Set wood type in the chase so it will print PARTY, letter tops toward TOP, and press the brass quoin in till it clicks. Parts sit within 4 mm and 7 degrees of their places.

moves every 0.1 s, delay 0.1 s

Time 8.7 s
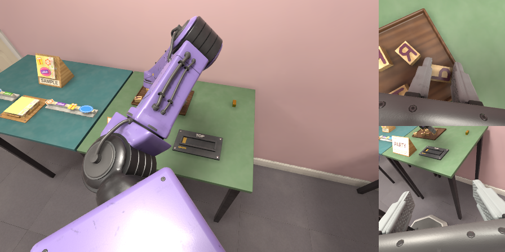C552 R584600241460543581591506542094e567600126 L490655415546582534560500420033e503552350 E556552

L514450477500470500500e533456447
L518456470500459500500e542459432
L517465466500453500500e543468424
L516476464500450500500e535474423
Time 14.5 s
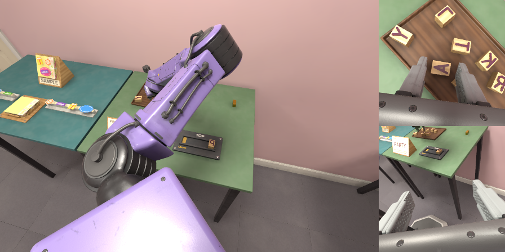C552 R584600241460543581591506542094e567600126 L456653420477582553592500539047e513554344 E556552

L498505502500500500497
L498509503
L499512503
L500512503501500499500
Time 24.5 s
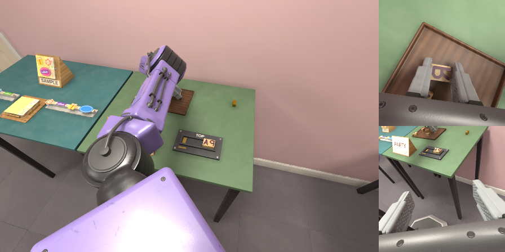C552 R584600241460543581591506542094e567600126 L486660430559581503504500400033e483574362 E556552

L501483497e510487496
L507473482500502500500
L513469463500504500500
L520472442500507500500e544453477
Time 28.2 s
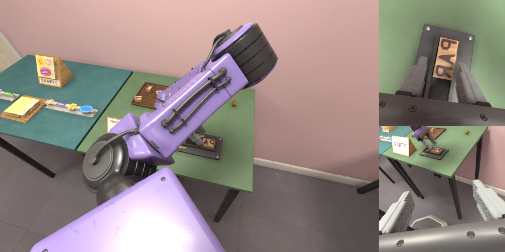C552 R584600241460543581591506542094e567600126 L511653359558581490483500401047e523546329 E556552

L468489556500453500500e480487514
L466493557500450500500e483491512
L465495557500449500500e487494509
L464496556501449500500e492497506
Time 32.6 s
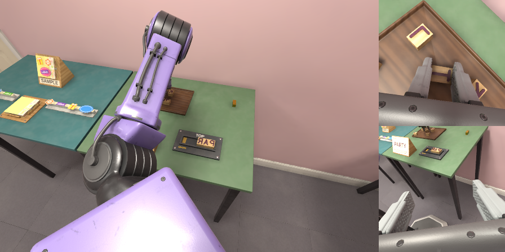C552 R584600241460543581591506542094e567600126 L458659438478581555593500537033e488552356 E556552

L516470468500489500500
L527473449500482500500
L534479435500475501500
L538486426500470501500
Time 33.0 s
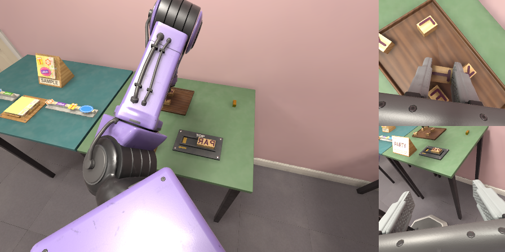C552 R584600241460543581591506542094e567600126 L464650427472581552587499549033e493542350 E556552

L540491423499468501500
L540495422499468500500
L540497421499469500500
L541500420499469500500
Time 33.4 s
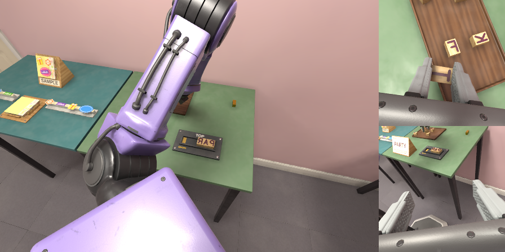C552 R584600241460543581591506542094e567600126 L477647403455581539565499576033e505533337 E556552

L542501420499470500500
L543504420499472500500e519495472
L542508422499475500500e520499474
L538513432499481500500e520504478
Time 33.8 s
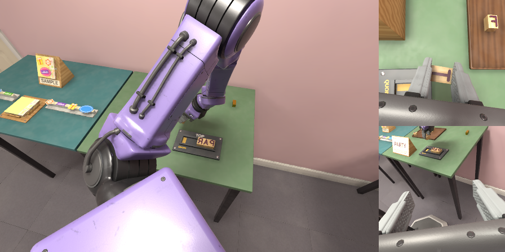C552 R584600241460543581591506542094e567600126 L491647377445581523537499593033e511529327 E556552

L531516444499488500500
L520513464498494500500
L510508481499497500500
hold
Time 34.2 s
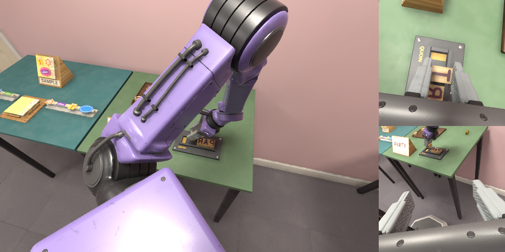C552 R584600241460543581591506542094e567600126 L501651360442580515524500597033e517531320 E556552

hold
hold
hold
L500507500
L500513500499500500500
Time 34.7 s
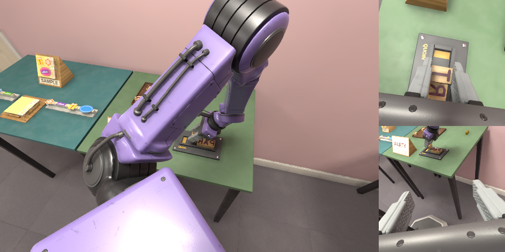C552 R584600241460543581591506542094e567600126 L501652359443581514523500597033e518531320 E556552

L501517500
L502516500
L502513500
L502510500
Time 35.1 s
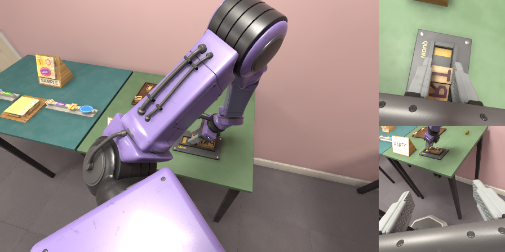C552 R584600241460543581591506542094e567600126 L502656359442581513523501597033e520535322 E556552

hold
L501504500500500500514
L501502500
hold
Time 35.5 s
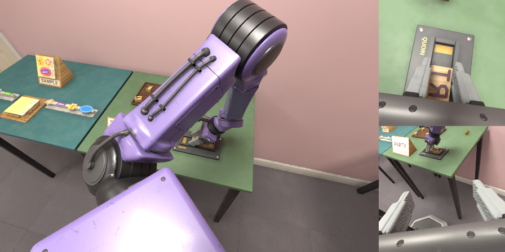C552 R584600241460543581591506542094e567600126 L502659359442581513523501597047e521537323 E556552

hold
L500499500
L500493500500500500500
L498485501
L489477509
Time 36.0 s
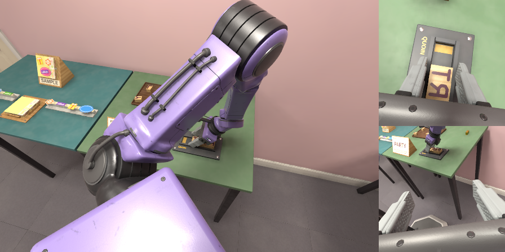C552 R584600241460543581591506542094e567600126 L502659359442581513523501597047e521537323 E556552

L476472520
L460475533
L448482544500501500500e475488518
L440489551500507500500e477494521
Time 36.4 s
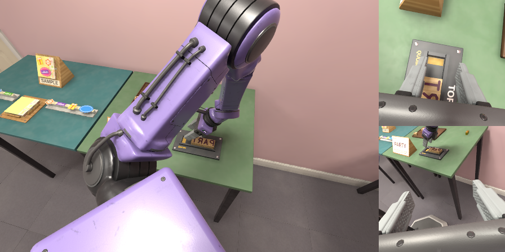C552 R584600241460543581591506542094e567600126 L496651365442581514523500597047e515530324 E556552

L438493555500516499500e479497520
L438495557500526499500
L440496557500535498500
L442498557500542498500
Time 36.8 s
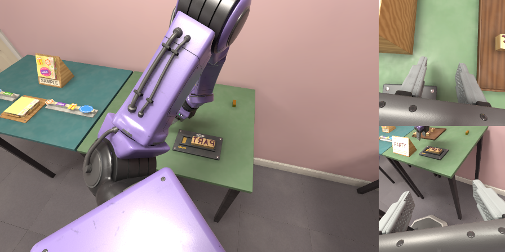C552 R584600241460543581591506542094e567600126 L476648381446581521536501593047e507529330 E556552

L444501555499547498500e520532514
L446503552498549498500e528550520
L449503552498551499500
L450503554498551499500
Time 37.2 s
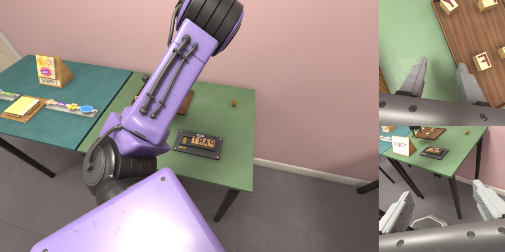C552 R584600241460543581591505542094e567600126 L457648400464583542576500565047e509536337 E556552

L448506554499550499500e456542552
L450510547499539500500e445534547
L455514538500526500500e449530536
L471512524
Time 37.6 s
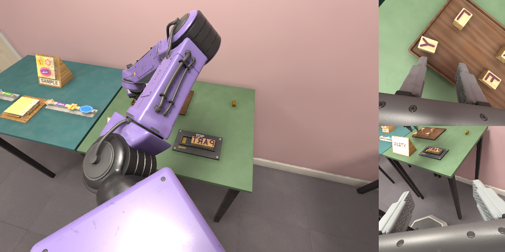C552 R584600241460543581591506542094e567600126 L440650417491585552599500516047e499551351 E556552

hold
L497501504501502500500
hold
L500500501
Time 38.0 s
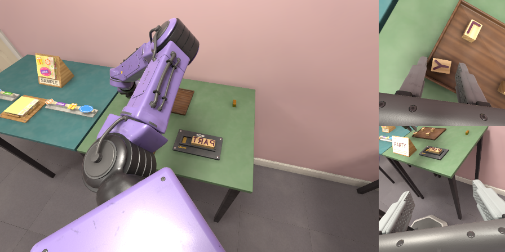C552 R584600241460543581591506542094e567600126 L433653422497585553600500505047e491556357 E556552

hold
L500504502
L501511504
L501517505
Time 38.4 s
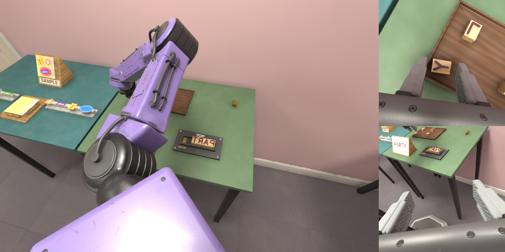C552 R584600241460543581591506542094e567600126 L433653423497585553600500505047e491556357 E556552

L500519506
L499517505
L500511504
L500506502
